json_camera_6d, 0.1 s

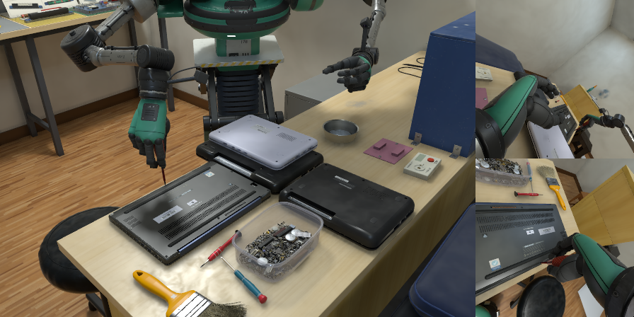R -175 2 966, -2 75 67, -10 66 -74, 9, tips 15 33 124, 24 59 126, 6 56 125, -10 43 56, -22 42 51. L 247 -215 1084, -89 27 -38, -46 -42 78, 42, tips 15 -18 124, 23 -75 126, 6 -75 125, -10 -40 66, -21 -39 60. Base. Camera 584, -2 -86 -51
{"right": {"position": [-0.175, 0.002, 0.966], "rotation": [0.995, 0.081, -0.059, -0.098, 0.662, -0.744], "gripper": 0.009, "thumb": [0.015, 0.033, 0.124], "index": [0.024, 0.059, 0.126], "middle": [0.006, 0.056, 0.125], "ring": [-0.010, 0.043, 0.056], "little": [-0.022, 0.042, 0.051]}, "left": {"position": [0.247, -0.215, 1.084], "rotation": [-0.056, -0.867, -0.496, -0.460, -0.418, 0.783], "gripper": 0.042, "thumb": [0.015, -0.018, 0.124], "index": [0.023, -0.075, 0.126], "middle": [0.006, -0.075, 0.125], "ring": [-0.010, -0.040, 0.066], "little": [-0.021, -0.039, 0.060]}, "base": [0.000, 0.000, 0.000]}

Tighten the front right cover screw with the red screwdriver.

{"right": {"position": [-0.175, -0.004, 0.962], "rotation": [0.995, 0.080, -0.059, -0.098, 0.661, -0.744], "gripper": 0.001, "thumb": [0.017, 0.051, 0.118], "index": [0.021, 0.048, 0.121], "middle": [0.006, 0.052, 0.123], "ring": [-0.010, 0.044, 0.056], "little": [-0.021, 0.042, 0.050]}, "left": {"position": [0.247, -0.215, 1.084], "rotation": [-0.056, -0.867, -0.496, -0.460, -0.418, 0.783], "gripper": 0.042, "thumb": [0.015, -0.018, 0.125], "index": [0.023, -0.075, 0.126], "middle": [0.006, -0.075, 0.125], "ring": [-0.010, -0.041, 0.066], "little": [-0.021, -0.039, 0.060]}, "base": [0.000, 0.000, 0.000]}
